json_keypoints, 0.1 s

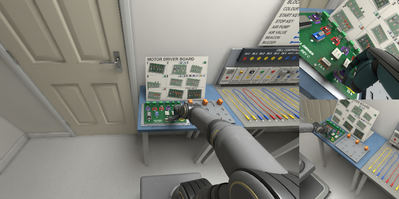R 429 -21 43, 9 0 -100, 100 -3 9, 0, tips 14 34 90, 16 41 91, 5 38 53. Base. Camera 23 154 550, 74 -5 -67, -6 -100 0
{"arm": {"points": [418.4, -20.7, 162.9, 418.8, -20.3, 42.4, 438.7, -20.9, 44.2], "thumb": [14.1, 33.8, 90.2], "index": [16.2, 41.4, 91.0], "middle": [5.5, 38.0, 52.9]}, "base": [0.0, 0.0, 0.000]}

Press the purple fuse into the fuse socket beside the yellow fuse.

{"arm": {"points": [419.8, -21.4, 161.8, 420.0, -21.0, 41.3, 440.3, -21.6, 43.1], "thumb": [16.3, 44.6, 84.1], "index": [18.5, 32.7, 85.4], "middle": [5.5, 38.2, 52.5]}, "base": [0.1, 0.1, 0.000]}
